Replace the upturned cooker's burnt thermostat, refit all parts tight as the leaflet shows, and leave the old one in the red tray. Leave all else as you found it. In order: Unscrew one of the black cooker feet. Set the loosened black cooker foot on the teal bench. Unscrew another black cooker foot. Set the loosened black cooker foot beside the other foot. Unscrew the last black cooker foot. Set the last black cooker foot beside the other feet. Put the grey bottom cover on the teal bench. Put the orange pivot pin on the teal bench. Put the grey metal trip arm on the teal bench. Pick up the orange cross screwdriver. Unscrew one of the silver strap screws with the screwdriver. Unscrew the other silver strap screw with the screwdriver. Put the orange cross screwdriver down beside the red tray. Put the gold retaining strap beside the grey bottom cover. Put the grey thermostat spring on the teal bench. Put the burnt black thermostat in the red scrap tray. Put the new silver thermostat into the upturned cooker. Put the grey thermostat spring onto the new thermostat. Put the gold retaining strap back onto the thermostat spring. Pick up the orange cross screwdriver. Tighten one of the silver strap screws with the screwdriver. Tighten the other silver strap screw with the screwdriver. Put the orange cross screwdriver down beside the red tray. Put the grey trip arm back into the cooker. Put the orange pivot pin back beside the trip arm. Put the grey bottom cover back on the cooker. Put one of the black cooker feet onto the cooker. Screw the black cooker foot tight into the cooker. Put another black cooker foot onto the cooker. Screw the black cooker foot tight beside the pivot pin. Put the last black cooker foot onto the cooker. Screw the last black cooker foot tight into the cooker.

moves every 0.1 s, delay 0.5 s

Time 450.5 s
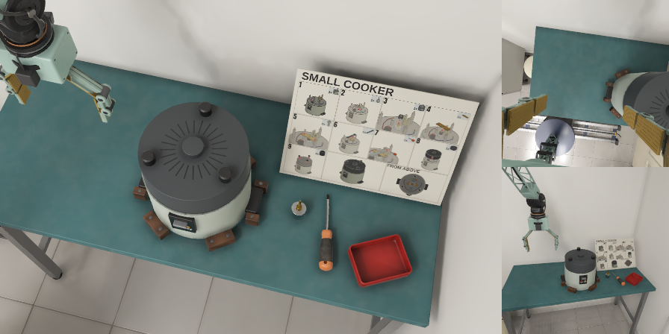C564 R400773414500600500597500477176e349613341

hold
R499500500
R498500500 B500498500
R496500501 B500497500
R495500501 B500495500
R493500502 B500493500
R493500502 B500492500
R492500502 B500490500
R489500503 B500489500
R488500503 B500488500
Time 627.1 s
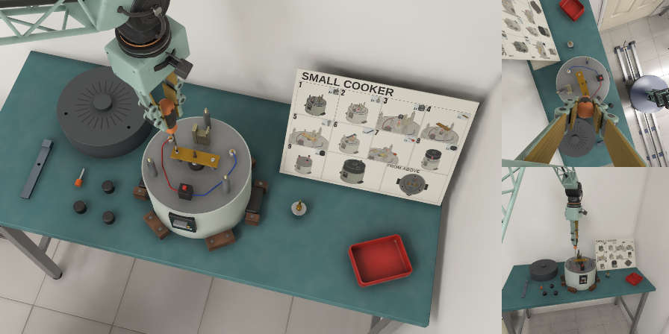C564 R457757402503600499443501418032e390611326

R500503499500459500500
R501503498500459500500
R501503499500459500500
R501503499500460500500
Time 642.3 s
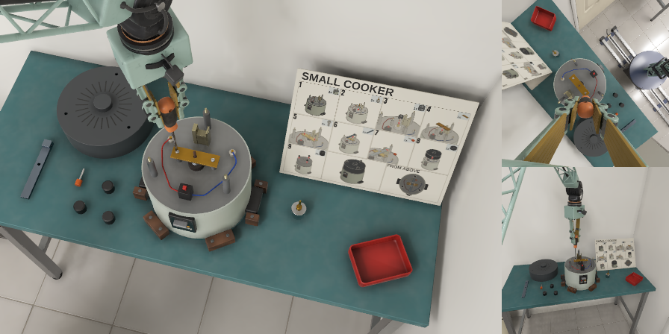C564 R458756402502600498413500451032e390612326

R500504500
R500507500500498500500
R499505500500484500500
R499503500500468500500
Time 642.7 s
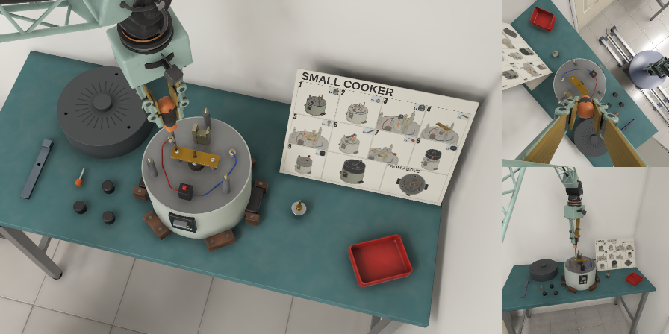C564 R458755402501600498412500452032e390612326

R499503499500461500500
R499503499500460500500
R499503498500459500500
R499503499500459500500
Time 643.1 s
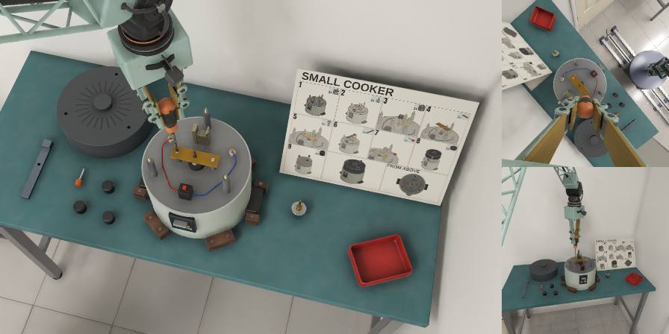C564 R458757402502600498413500451032e391612326

R500503499500460501500
R500503499500459500500
R500503498500459500500
R500503499500459500500
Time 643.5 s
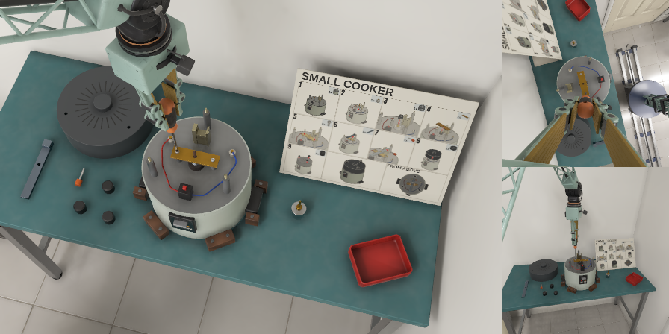C564 R458757402503600499449500414032e390611326

R501503499500460500500
R501503499500460500500
R501503498500459500500
R501503499500459500500
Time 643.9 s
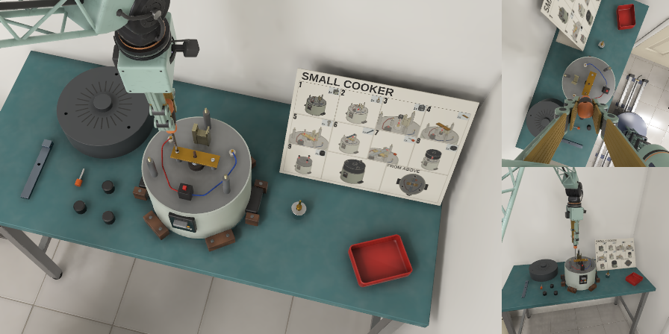C564 R457757401502600501507500400032e390611324

R501503499500460500500
R501503499500460500500
R502503499500459500500
R502503499500459500500
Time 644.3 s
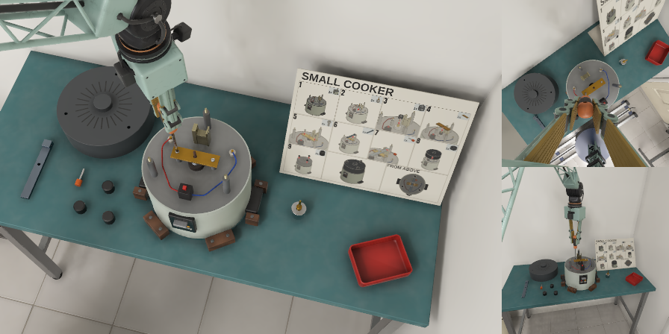C564 R458757401502600502562500422032e390610324

R501503500500459499500
R501503500500459499500
R501503501500460499500
R502503501500460500500
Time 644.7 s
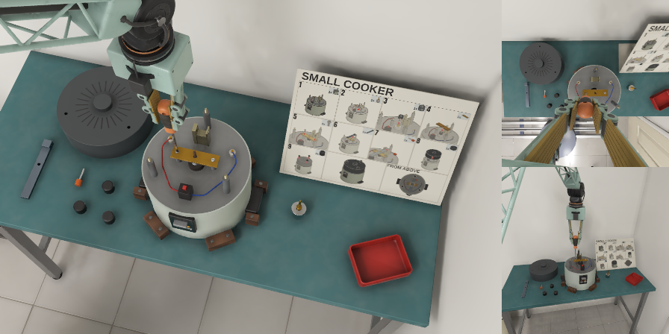C564 R458757400500600502596500471032e391610323

R501503501500459500500
R501503501500459499500
R500503501500460499500
R501503501500459499500
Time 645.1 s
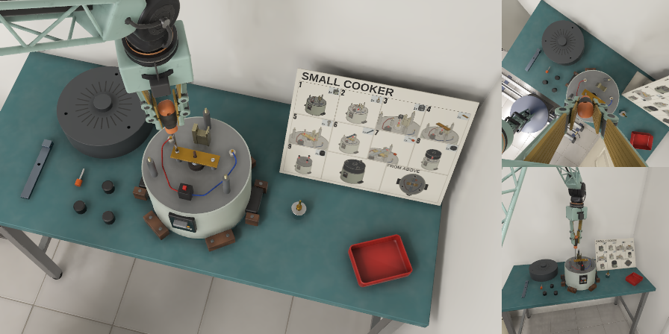C564 R459757400499600502595500530032e392611323

R501503501500459500500
R501503501500459500500
R500503501501460500500
R500503501501460499500
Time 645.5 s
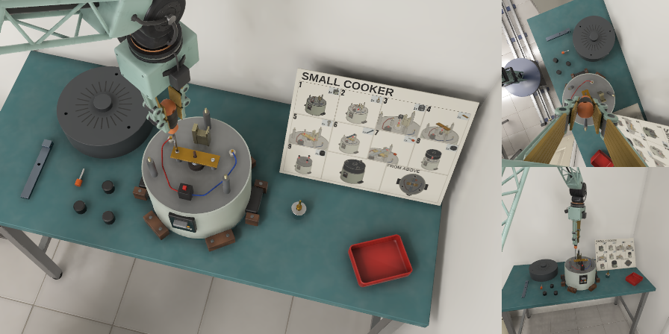C564 R459757401498600501562501579032e393612324

R499503501500459499500
R500503502500462500500
R500503501500476500500
R500503499501491500500
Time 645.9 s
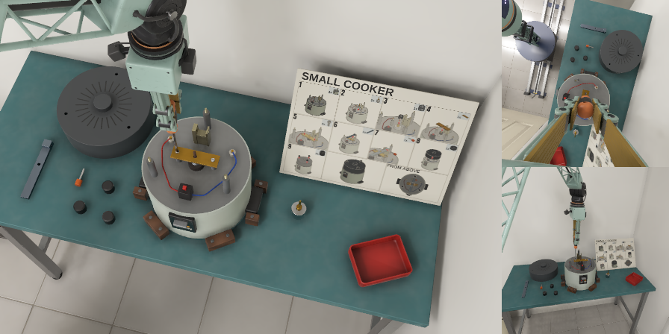C564 R459757401497600499506501600032e394613326

R500503499
hold
R501502500
R500499500
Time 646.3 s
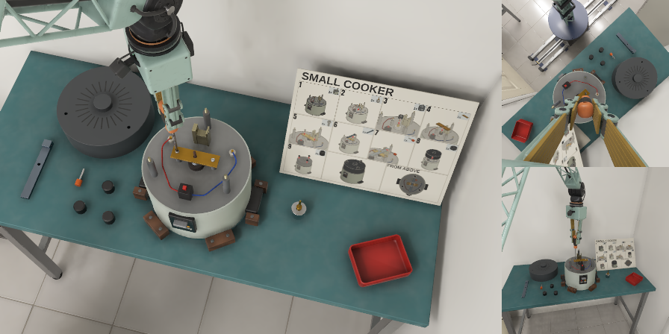C564 R459757402499600498450501587032e393613327

R500495500501503500500
R500495499500516500500
R501497498500531500500
R501500499500538500500
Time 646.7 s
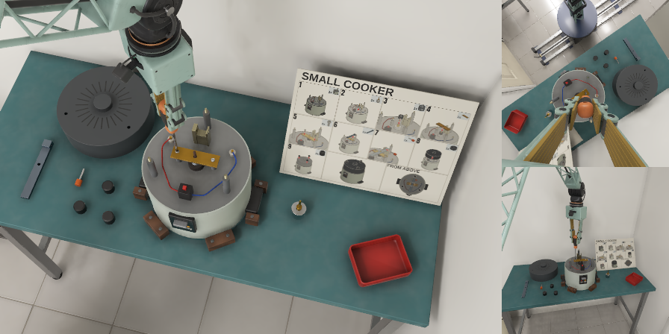C564 R459757402499600498443501582032e393613326

R500500499500539500500
R500500499500539500500
R500499498500539500500
R500499498500539500500
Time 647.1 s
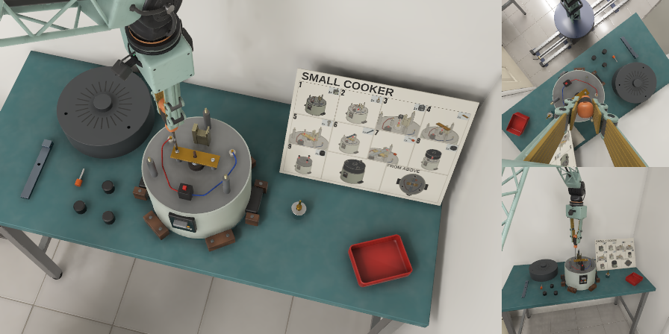C564 R459755402498600499452500587032e393613326

R499499499500539500500
R499500499500539500500
R499500499500539500500
R499500499500539500500
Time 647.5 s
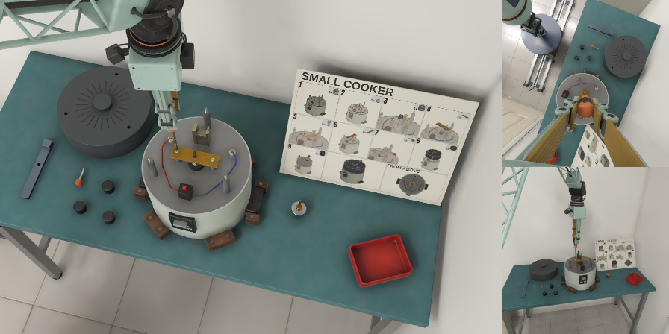C564 R459756401498600500508500600032e393612325

R499500499500539500500
R498500499500539500500
R498499500500539500500
R499499500500539500500
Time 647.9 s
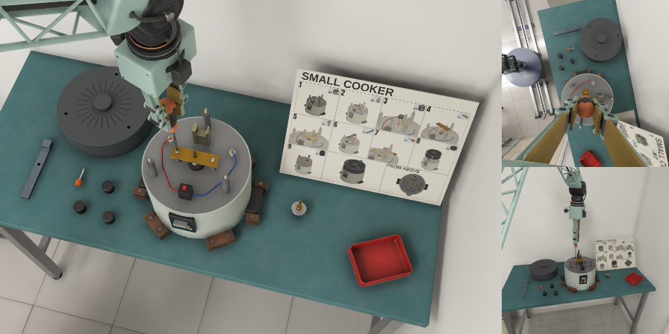C564 R459755400498600501561500579032e392611324

R499500500500539500500
R499500500500539500500
R499500501500539500500
R499500501500539500500
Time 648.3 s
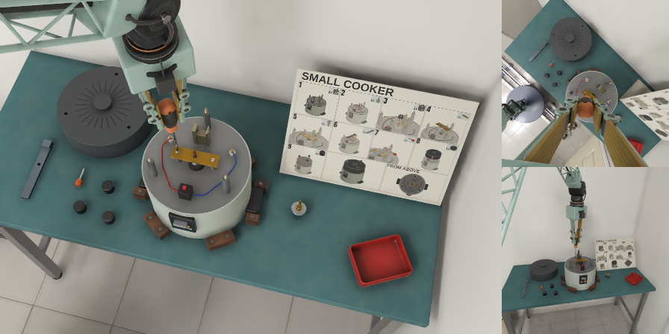C564 R459755400499600502595500532032e391611323

R499500501500539500500
R499499500500539500500
R499499501501537500500
R499500501501523500500
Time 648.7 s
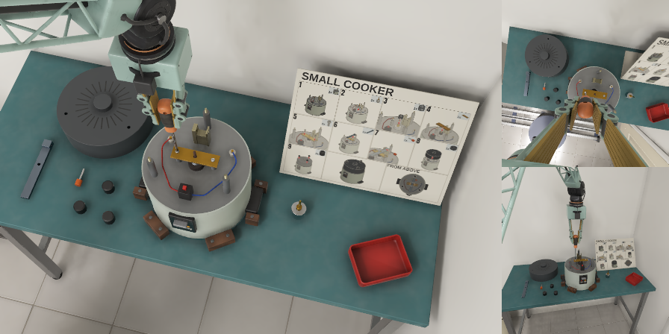C564 R458755400501600502596500474032e390610323

R499500500500508500500
hold
hold
R500500500
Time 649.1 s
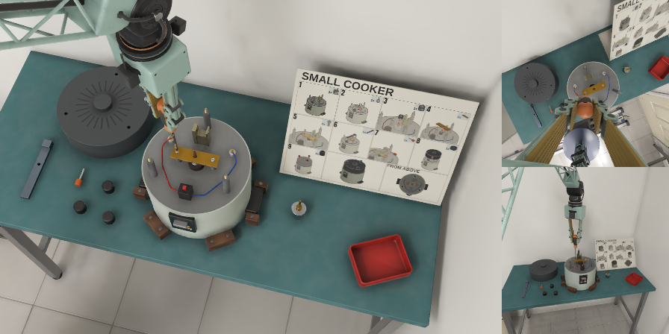C564 R458755400502600501566500425032e390610323

R500502500
R500504500
R500506500500498500500
R501505499500484500500
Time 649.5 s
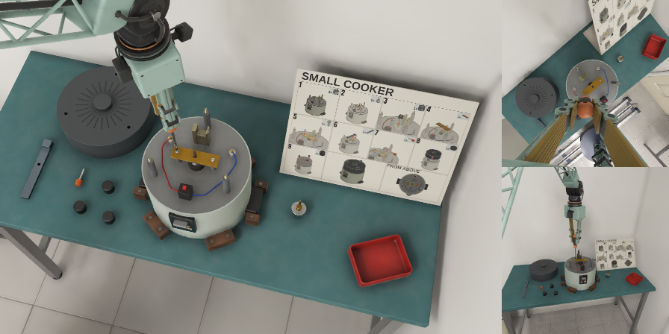C564 R457755401502600502549500413032e389610323

R501503499500469500500
R501503499500462500500
R501503500499460500500
R501503499499460499500
R502503499500461500500
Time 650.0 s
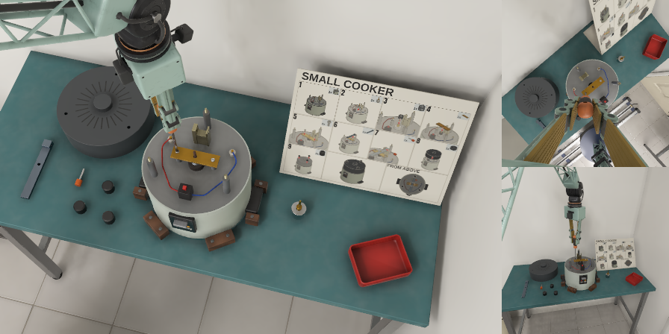C564 R458757401502600502550500413032e390610323

R502503499500460500500
R502503500500460500500
R501503500499460499500
R501503500500460499500
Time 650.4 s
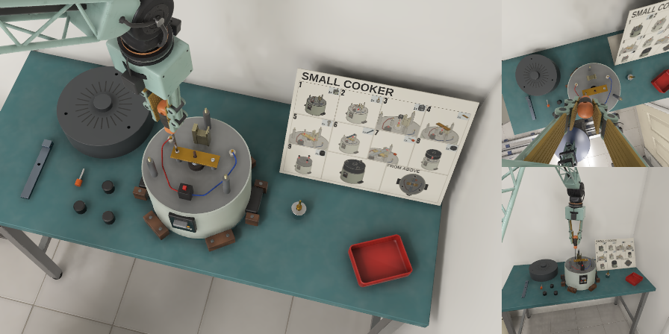C564 R458757400501600503586501449032e391610323

R501503501500460499500
R502503501500460499500
R501502502500461499500
R501502502500461499500
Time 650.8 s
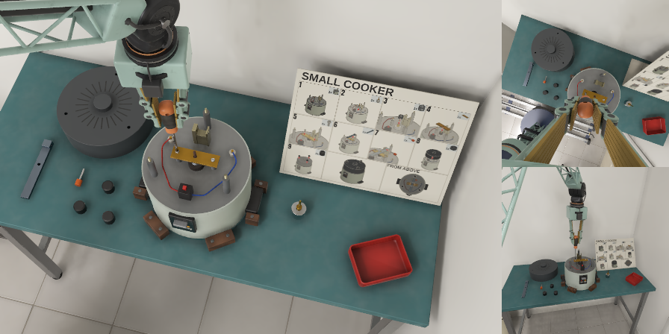C564 R459757400499600503600501505032e392611323

R501502502500460499500
R501502502500460500500
R500502502500460500500
R500502502500460499500
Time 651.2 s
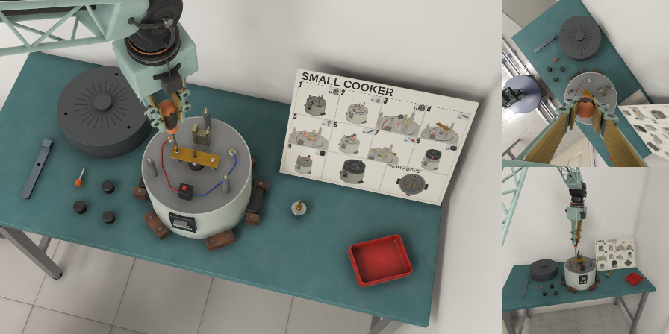C564 R459757400498600502580500560032e393611323

R499502502500460499500
R500502501500460500500
R500502501500460500500
R500502501500463500500
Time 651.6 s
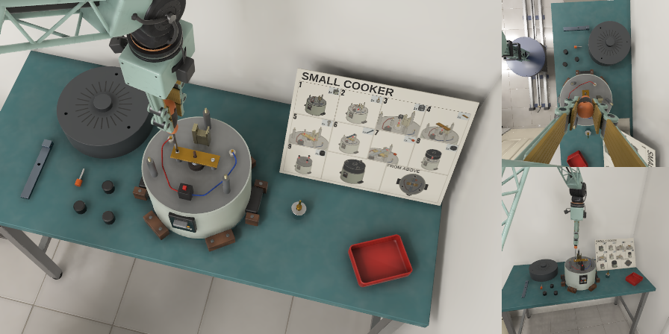C564 R459757401497600500534500594032e393613325

R499502501500477500500
hold
hold
hold
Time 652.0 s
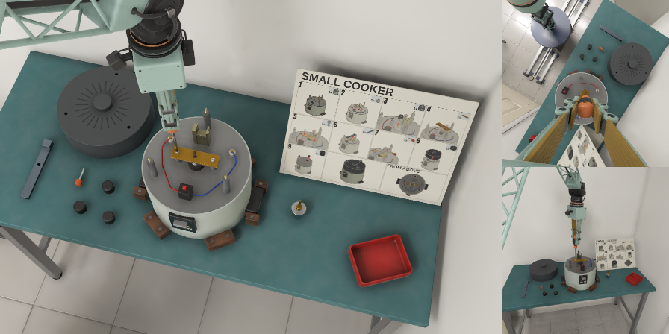C564 R459757401498600499475501597032e393613326

R501489500
R501477500500502500500
R502476499500513500500
R504488499500525500500
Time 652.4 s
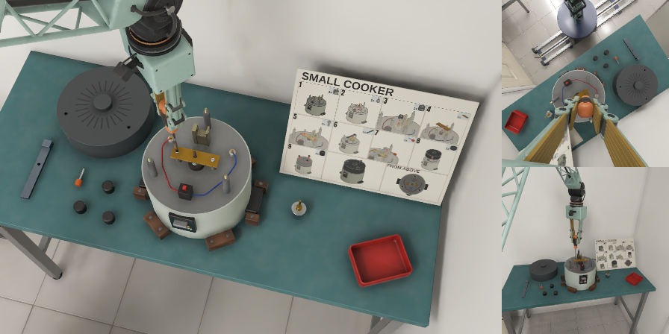C564 R459757402499600498443501583032e393613326

R505497500499534500500
R504498499499538500500
R504499499499539499500
R504499499499539498500
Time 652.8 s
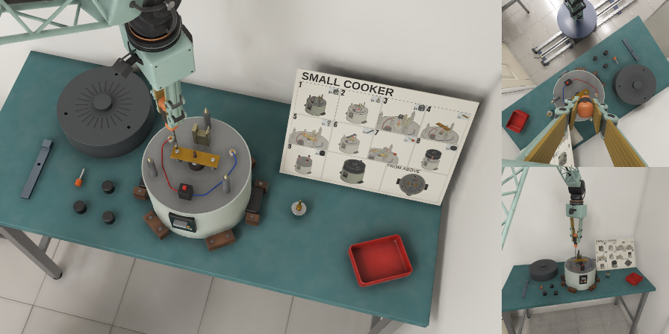C564 R459752402499600498445501583032e392612325

R504500500500539499500
R504499499500539499500
R505499499500539499500
R505499499499539499500
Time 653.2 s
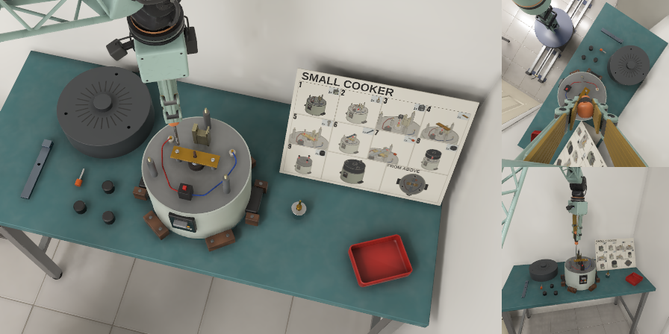C564 R461749401498600498487502599032e392612324

R505500499499539499500
R505500499499539499500
R505500499500539499500
R505500499500539499500
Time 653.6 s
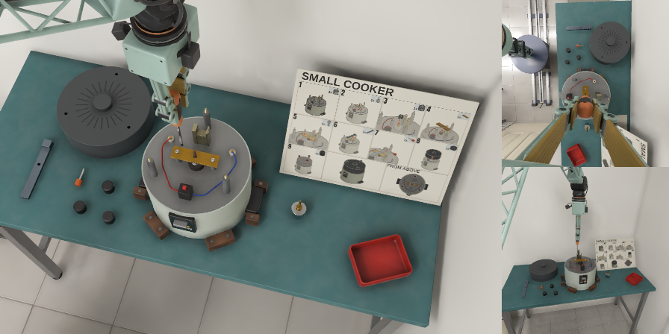C564 R463749401499600499545502590032e393612324

R504500499500540499500
R504500499499540500500
R505500498499539500500
R506500499499539499500
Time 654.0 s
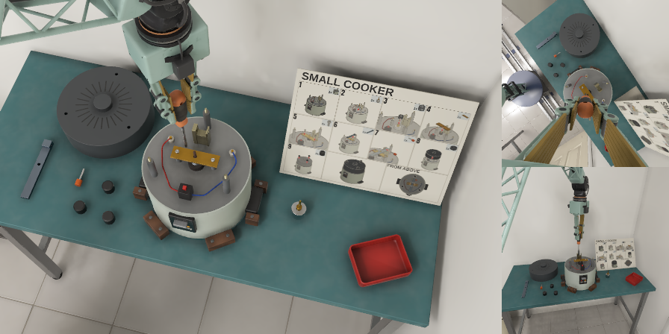C564 R465749400499600498587502550032e394612324

R505500499500539499500
R504500499500539499500
R505500499500539499500
R505500499500539499500
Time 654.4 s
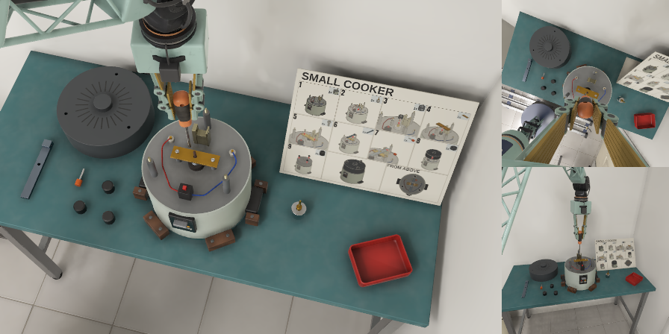C564 R467748400499600498600501492032e395613324

R505500499499539499500
R504500499499539499500
R504500500499540499500
R504500499500540499500
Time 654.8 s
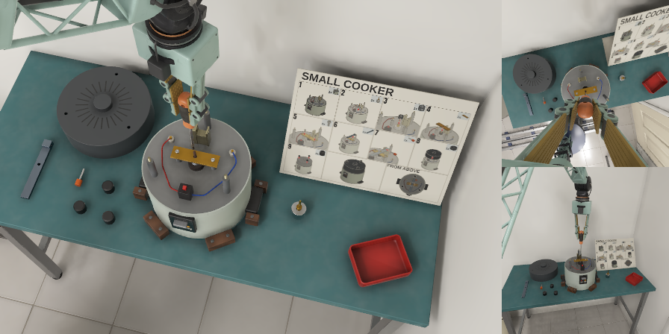C564 R469749399499600498579500439032e396613324

R505499498500539499500
R505499498500539499500
R505500499500539499500
R505500499500539499500
